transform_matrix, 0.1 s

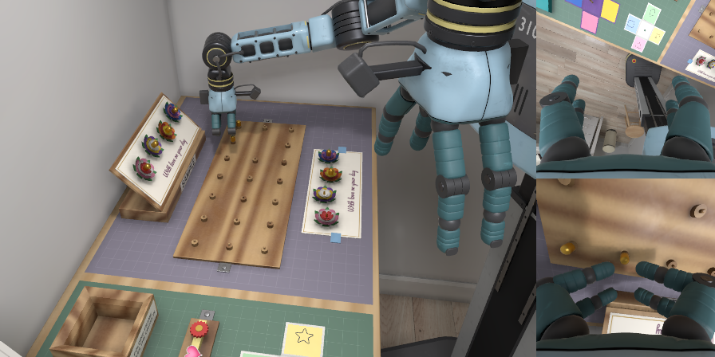R 438 -528 28, -1 1 -100, 16 99 1, 21, tips 19 -19 109, 19 18 109, -19 18 109, -19 -18 109. L 331 219 440, 0 0 -100, 0 -100 0, 112, tips 19 66 131, 19 -66 131, -19 -66 131, -19 66 131. Base. Camera 534 523 715, -15 -77 -62, -98 20 -2
right matrix: -0.988 0.155 -0.005 0.438 0.155 0.988 0.013 -0.528 0.007 0.012 -1.000 0.028; gripper: 0.021; thumb: 0.019 -0.019 0.109; index: 0.019 0.018 0.109; middle: -0.019 0.018 0.109; ring: -0.019 -0.018 0.109
left matrix: 1.000 0.000 -0.002 0.331 0.000 -1.000 0.002 0.219 -0.002 -0.002 -1.000 0.440; gripper: 0.112; thumb: 0.019 0.066 0.131; index: 0.019 -0.066 0.131; middle: -0.019 -0.066 0.131; ring: -0.019 0.066 0.131
base: 0.000 0.000 0.000

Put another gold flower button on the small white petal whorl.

right matrix: -0.988 0.154 0.001 0.441 0.154 0.988 0.000 -0.531 -0.001 0.000 -1.000 0.027; middle: -0.019 0.017 0.109
left matrix: 1.000 0.000 -0.001 0.330 0.000 -1.000 0.001 0.219 -0.001 -0.001 -1.000 0.441
